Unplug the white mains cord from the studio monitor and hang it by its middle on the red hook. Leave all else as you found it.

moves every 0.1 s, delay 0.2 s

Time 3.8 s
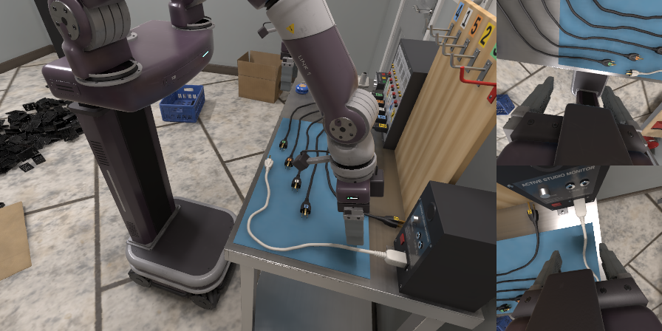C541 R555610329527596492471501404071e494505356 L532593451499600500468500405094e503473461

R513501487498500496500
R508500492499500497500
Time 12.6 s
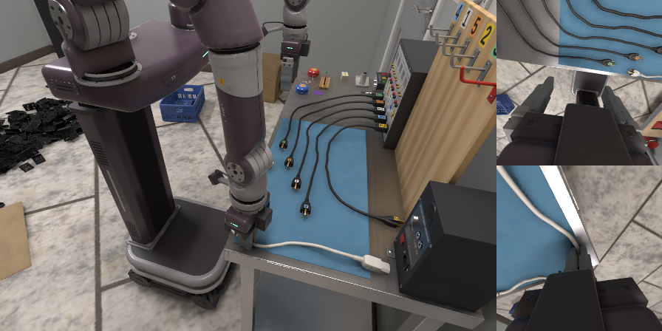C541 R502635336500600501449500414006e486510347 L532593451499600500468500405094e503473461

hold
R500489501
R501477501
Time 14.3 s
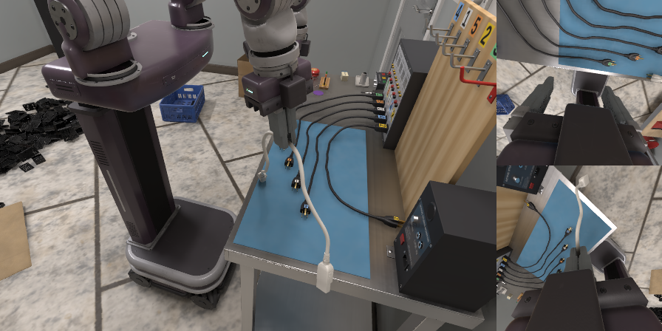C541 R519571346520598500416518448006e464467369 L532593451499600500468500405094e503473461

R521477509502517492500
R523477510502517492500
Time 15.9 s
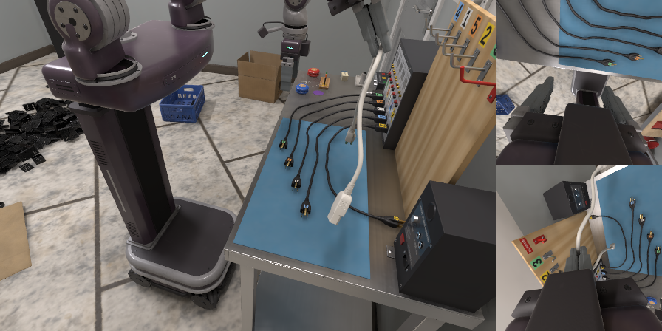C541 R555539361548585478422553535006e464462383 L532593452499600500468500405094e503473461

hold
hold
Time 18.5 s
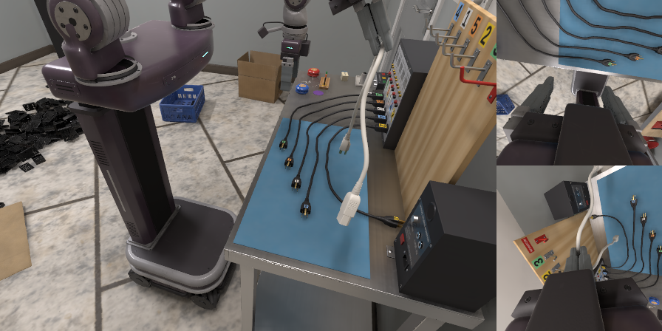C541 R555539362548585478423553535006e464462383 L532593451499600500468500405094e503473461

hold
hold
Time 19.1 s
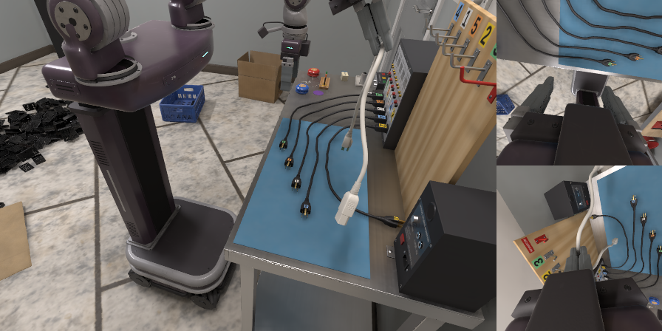C541 R555539362548585478423553535006e464462383 L532593451499600500468500405094e503473461

hold
hold
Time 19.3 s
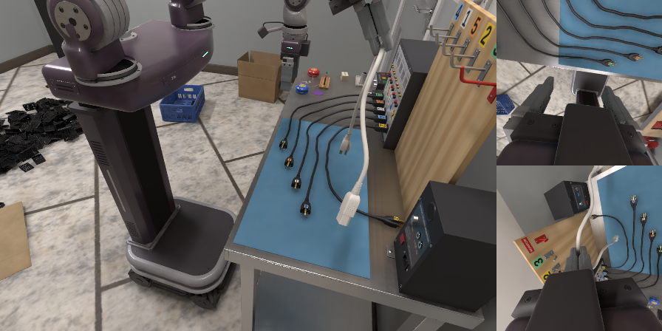C541 R555539362548585478423553535006e464462383 L532593451499600500468500405094e503473461

hold
hold
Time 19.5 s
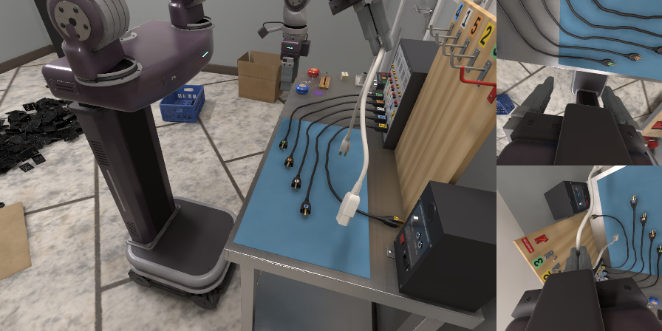C541 R555539361548585478423553535006e464462383 L532593451499600500468500405094e503473461

hold
hold
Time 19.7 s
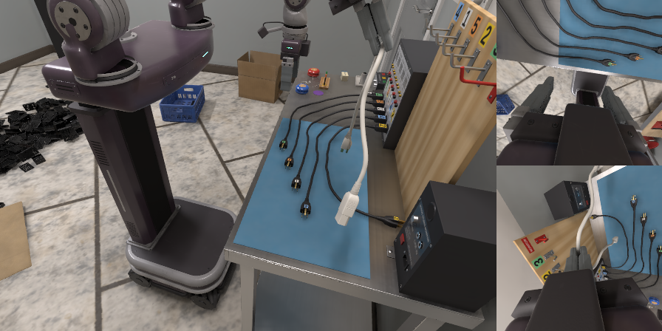C541 R555539362548585478423553535006e464462383 L532593451499600500468500405094e503473461

hold
hold
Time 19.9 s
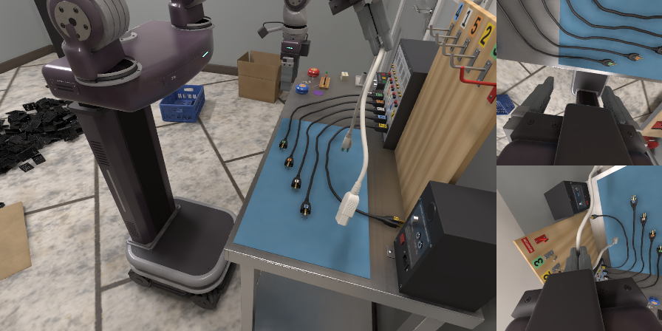C541 R555539362548585478423553535006e464462383 L532593451499600500468500405094e503473461

hold
hold
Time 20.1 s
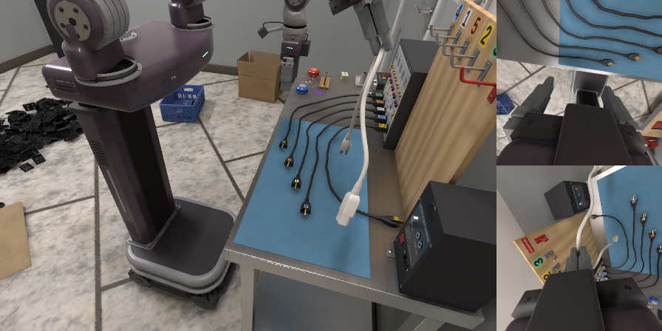C541 R555539362548585478423553535006e464462383 L532593451499600500468500405094e503473461

hold
hold
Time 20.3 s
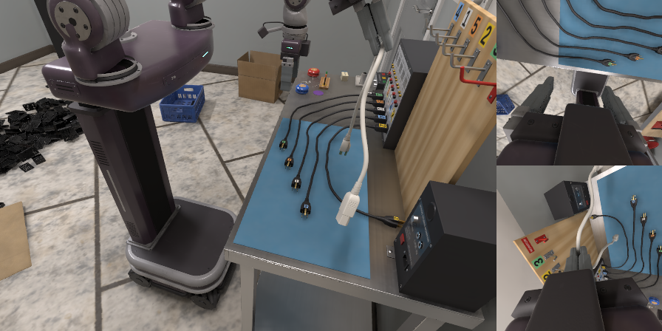C541 R555539362548585478423553535006e464462383 L532593451499600500468500405094e503473461

hold
hold
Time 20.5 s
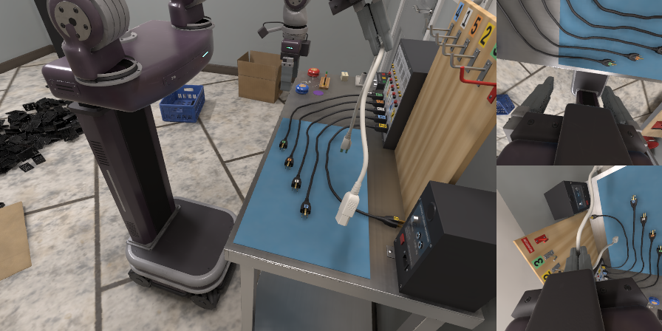C541 R555539362548585478423553535006e464462383 L532593451499600500468500405094e503473461

hold
hold
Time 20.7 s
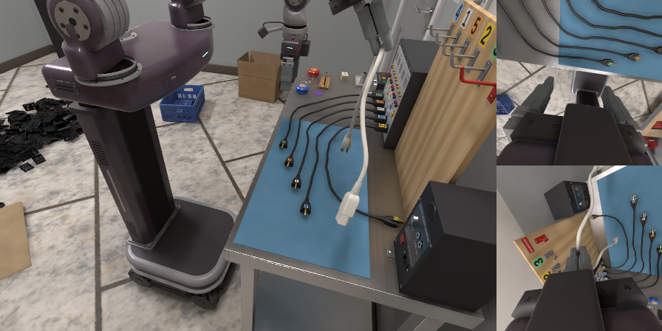C541 R555539362548585478423553535006e464462383 L532593451499600500468500405094e503473461

hold
hold
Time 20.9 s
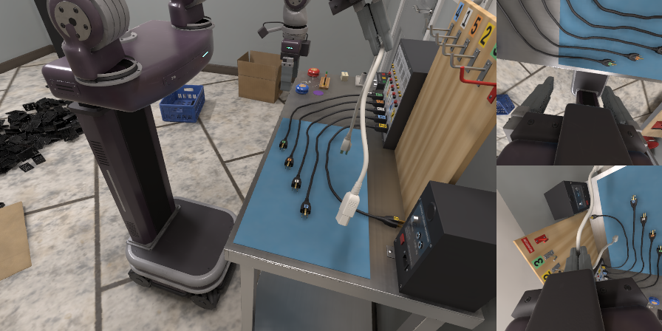C541 R555539362548585478423553535006e464462383 L532593451499600500468500405094e503473461

hold
hold
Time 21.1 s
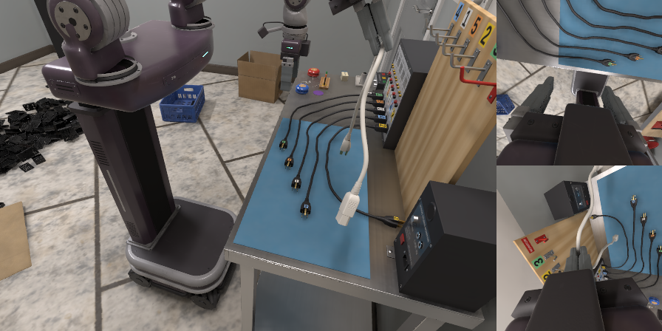C541 R555539362548585478423553535006e464462383 L532593451499600500468500405094e503473461

hold
hold
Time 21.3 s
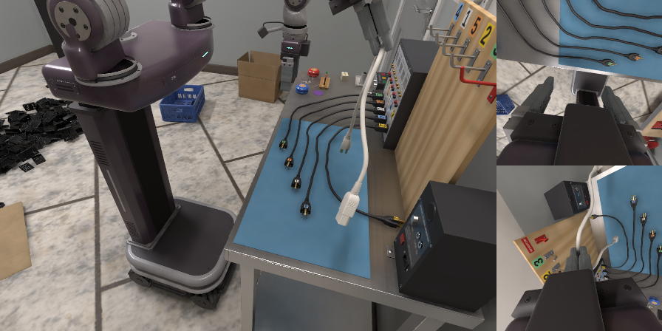C541 R555539362548585478423553535006e464462383 L532593451499600500468500405094e503473461

hold
hold
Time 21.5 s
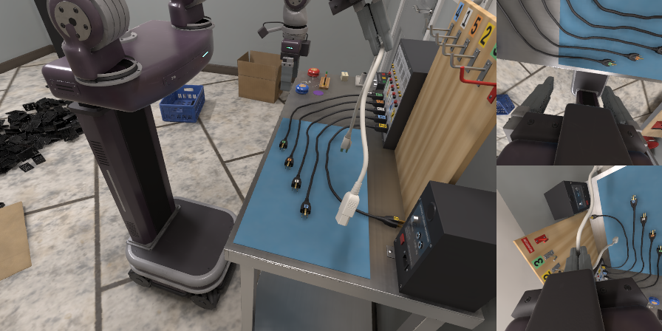C541 R555539362548585478423553535006e464462383 L532593451499600500468500405094e503473461

hold
hold
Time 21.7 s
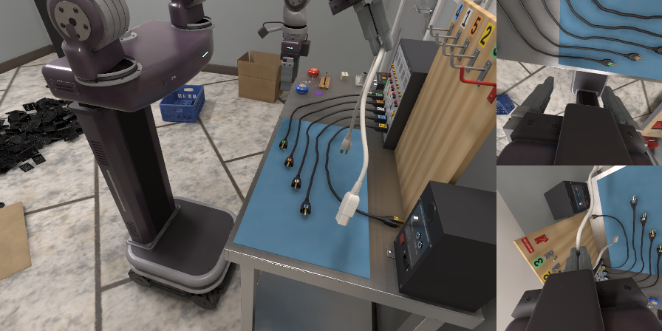C541 R555539362548585478423553535006e464462383 L532593451499600500468500405094e503473461

hold
hold
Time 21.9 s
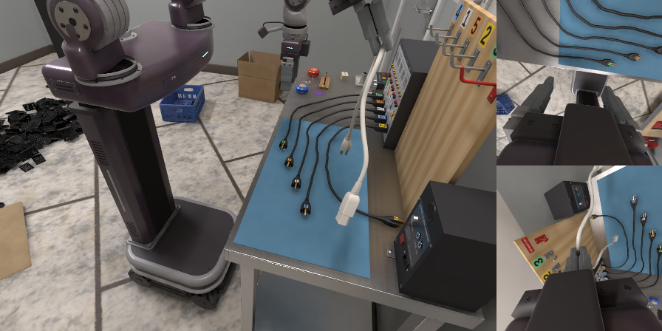C541 R555539362548585478423553535006e464462383 L532593451499600500468500405094e503473461

hold
hold
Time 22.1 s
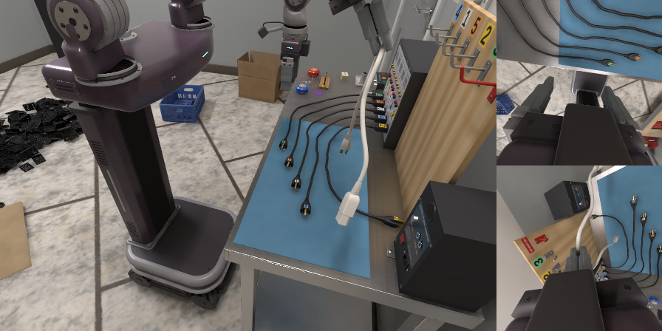C541 R555539362548585478423553535006e464462383 L532593451499600500468500405094e503473461

hold
R505498491499502498500
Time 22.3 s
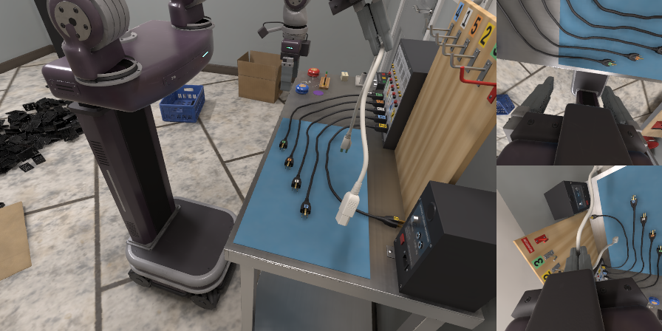C541 R555539362548585478423553535006e464462383 L532593451499600500468500405094e503473461

R512497481498504496500
R519496470497506494500
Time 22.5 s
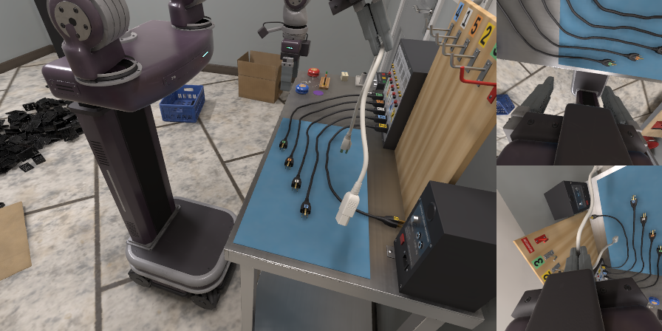C541 R555539362548585478423553535006e464462383 L532593451499600500468500405094e503473461

R525495464496508492500
R528496467496506493500
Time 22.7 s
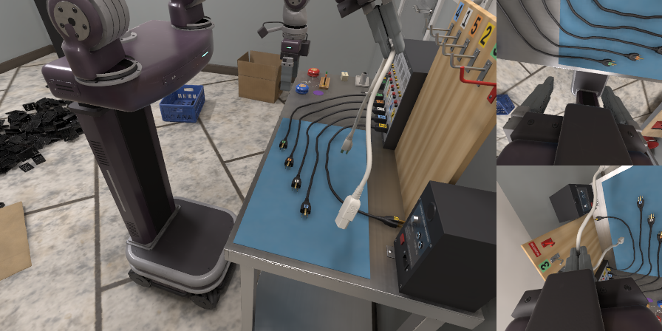C541 R559538356550583474426556537006e466463382 L532593452499600500468500405094e503473461

R529496475497504495500
R530497482498502497500
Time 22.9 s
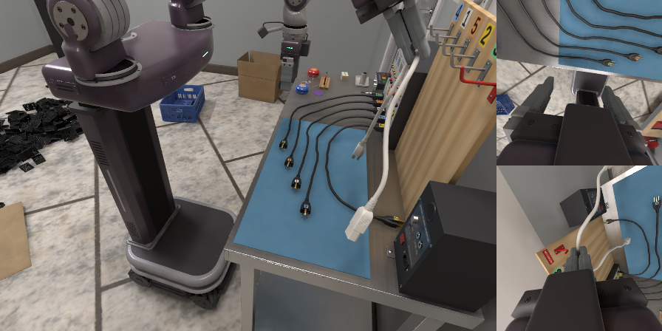C541 R565538348553579470431561540006e470466379 L532593451499600500468500405094e503473461

R530498488
R525502492501500497500
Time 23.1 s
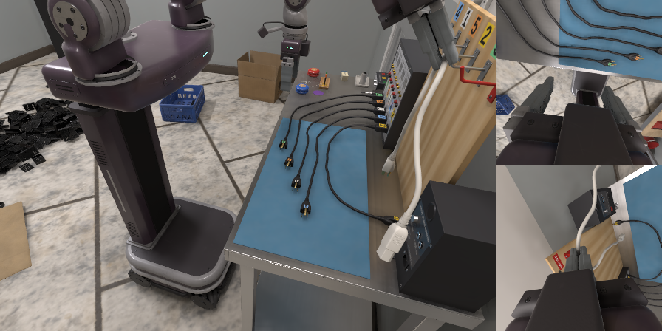C541 R571537343554578467434563541006e475469377 L532593451499600500468500405094e503473461

R517507494503500496500
R508511497505500495500
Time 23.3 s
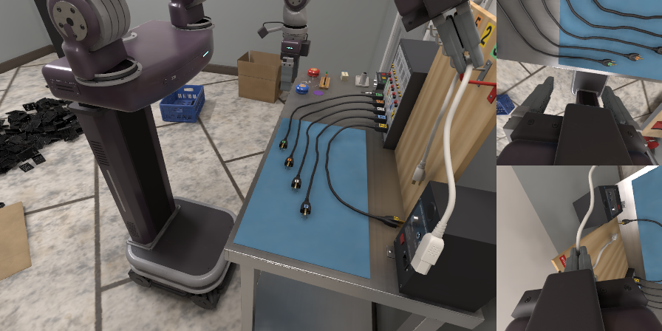C541 R578537341554577467434563541006e480474376 L532593451499600500468500405094e503473461

R501514499507500495500
R498512501507500495500
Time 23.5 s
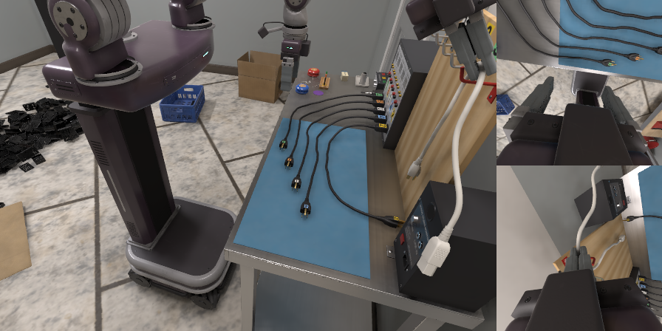C541 R581540340556577470436564543006e483477374 L532593451499600500468500405094e503473461

R498509501506500496500
R499506500
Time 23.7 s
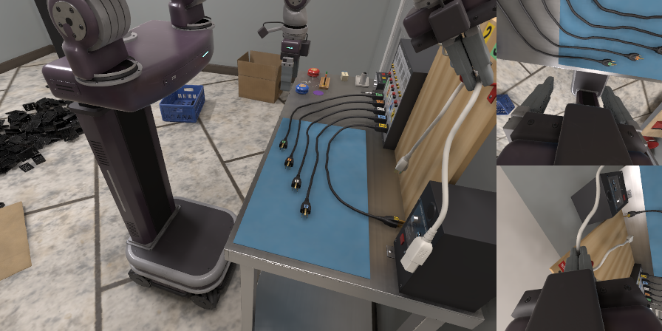C541 R582543340559576474439564546006e483477373 L532593451499600500468500405094e503473461

R499503500502500499500
R499502500
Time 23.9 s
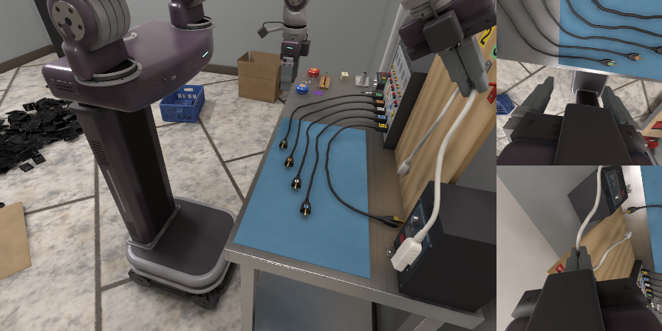C541 R582545340561576477440564549006e483478372 L532593451499600500468500405094e503473461

hold
hold
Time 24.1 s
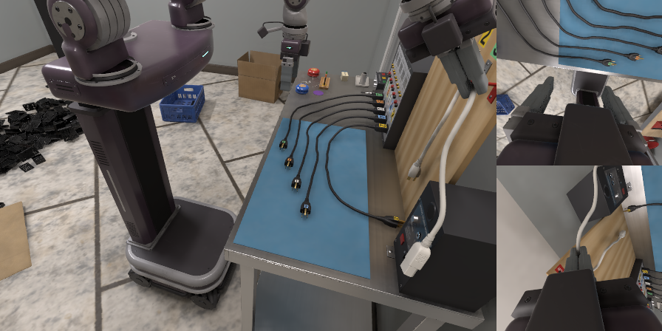C541 R582545340562575478441563550006e483478371 L531593452499600500468500405094e503473461

hold
hold
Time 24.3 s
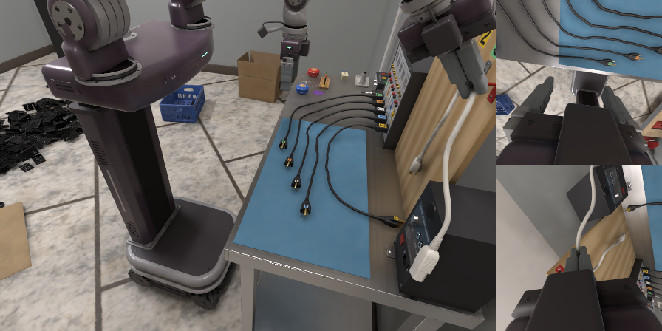C541 R582545340562575478441563550006e483478371 L531593452499600500468500405094e503473461

hold
hold
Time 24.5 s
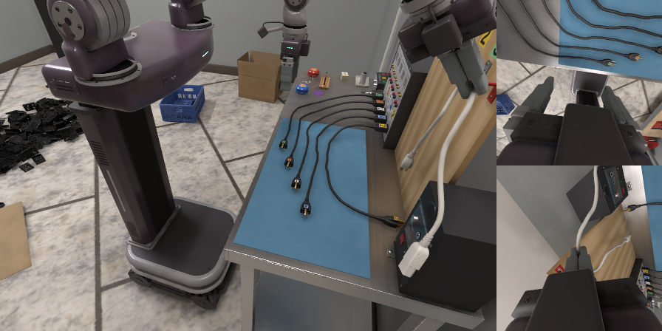C541 R582545340562575478441563550006e483478371 L532593452499600500468500405094e503473461

hold
hold
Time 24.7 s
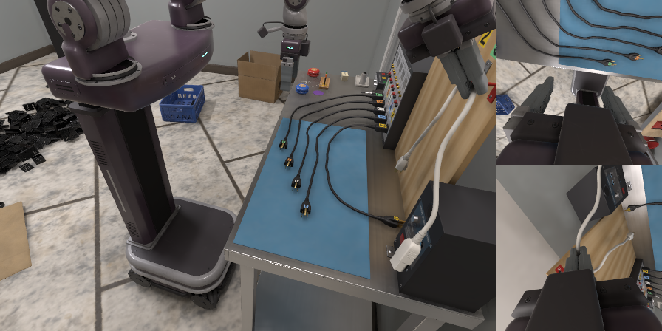C541 R582545340562575478441563550006e483478371 L532593452499600500468500405094e503473461

hold
R499501500500500500518
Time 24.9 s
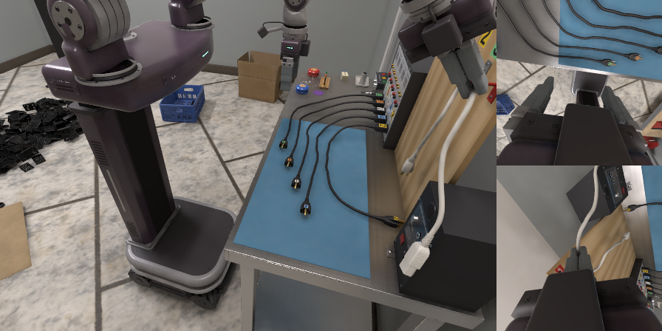C541 R582545340562575478441563550006e483478371 L532593452499600500468500405094e503473461

hold
R499501500
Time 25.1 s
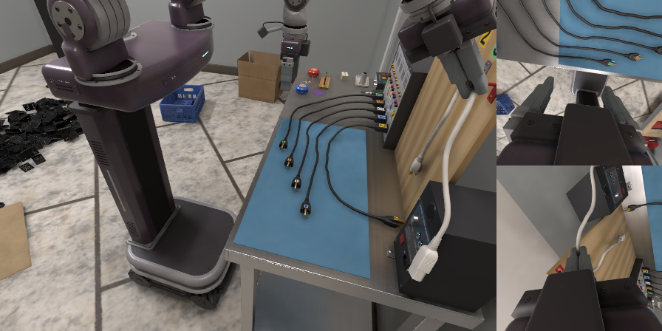C541 R582545340562575478441563550006e483478371 L532593452499600500468500405094e503473461

hold
R496496502
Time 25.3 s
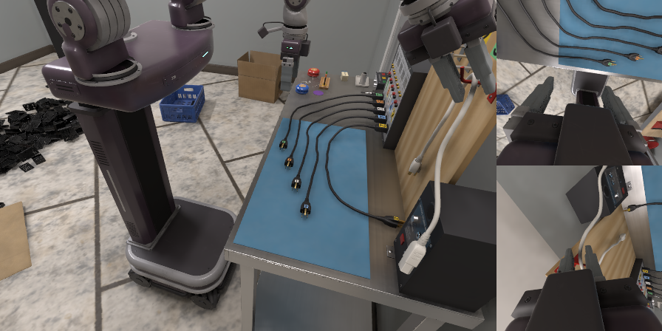C541 R582546340562575478441563550024e483478371 L532593451499600500468500405094e503473461

R493491503
R487487505
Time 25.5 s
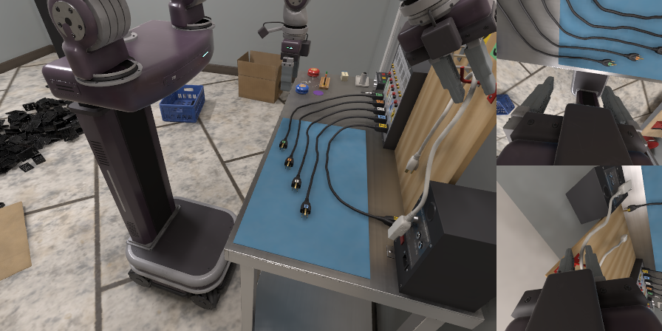C541 R582546340562575478441563550024e483478371 L532593451499600500468500405094e503473461

R482482507
R473484512498498502513
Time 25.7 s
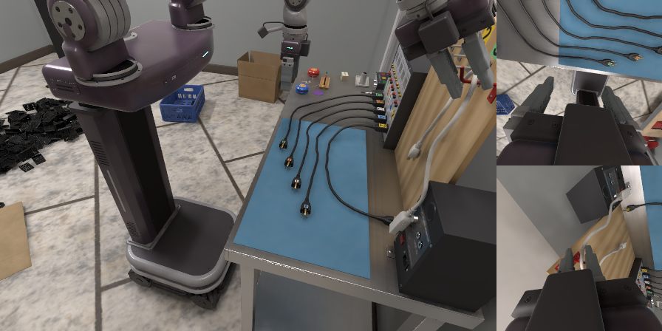C541 R580544341562575478441563550024e482477371 L532593451499600500468500405094e503473461

R463490518496493505500
R457496521494490507513
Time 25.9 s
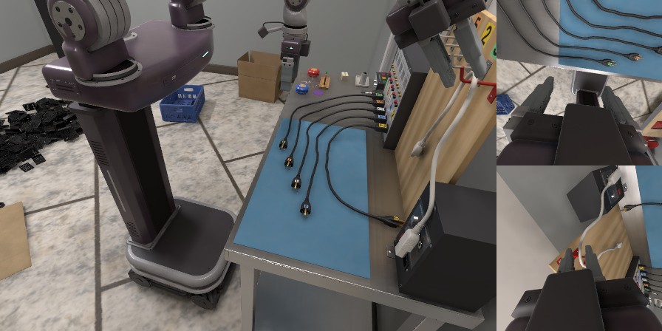C541 R575540342562575478441564549025e478473373 L532593451499600500468500405094e503473461

R456501522494490508500
R461502520495491507508
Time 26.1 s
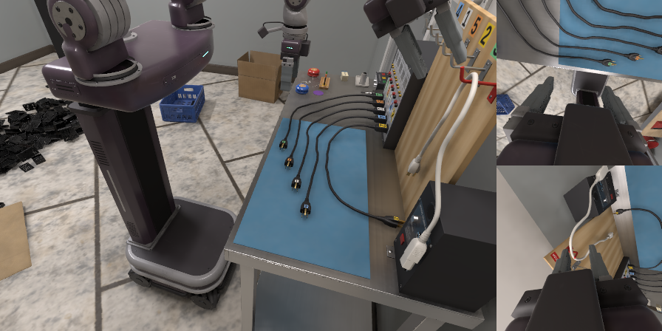C541 R567539346561577479435563543049e472468375 L532593451499600500468500405094e503473461

R468502517496493506500
R476502513497495505500
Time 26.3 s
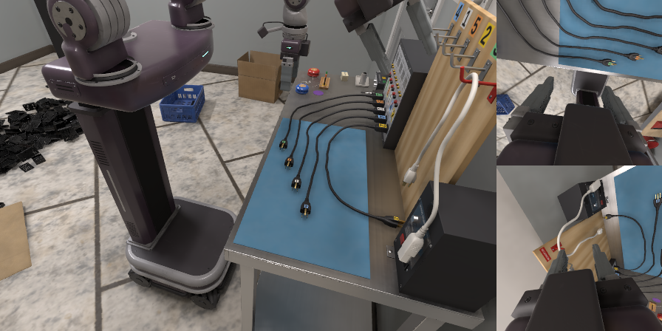C541 R558539351558579479429562535058e465464378 L531593452499600500468500405094e503473461

R484501508498497503500
R491501504499498502500
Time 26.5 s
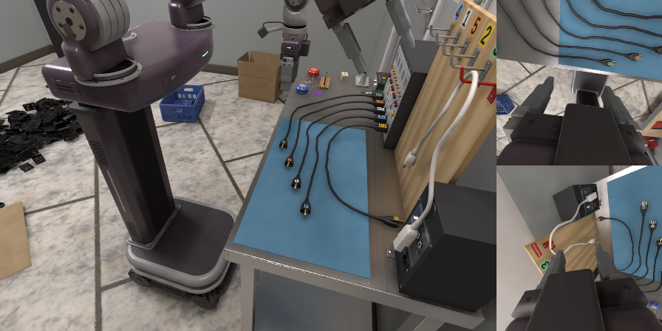C541 R552539354557580480426560529058e460461380 L531593452499600500468500405094e503473461

R496500502
R498499501501500501503
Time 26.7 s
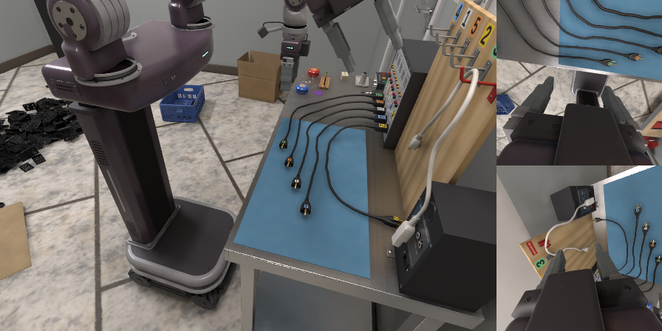C541 R549540356556580479424559527058e457460381 L532593451499600500468500405094e503473461

hold
R499499500500500500500
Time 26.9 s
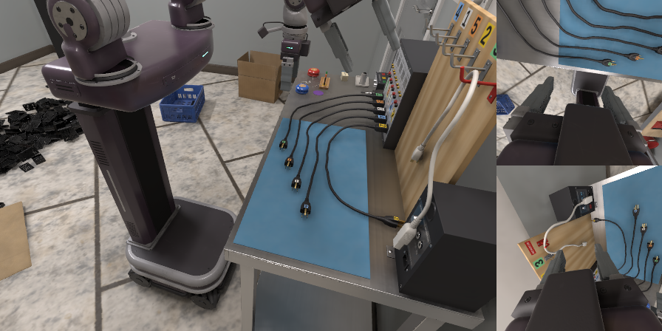C541 R549540356555581480424559527058e457460381 L532593451499600500468500405094e503473461

hold
hold
